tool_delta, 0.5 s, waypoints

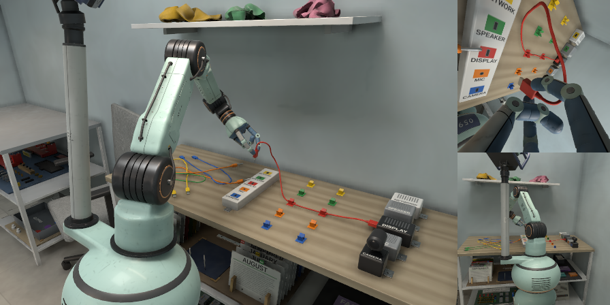R 84 452 1134, 59 63 -51, 49 -78 -39, 24, tips 0 28 102, 14 -4 143, -17 1 146. Base. Camera 622, -1 37 93, 100 3 0

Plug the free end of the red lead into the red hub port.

R489434538495499502485t500500500i478500488m523496488 B500500500
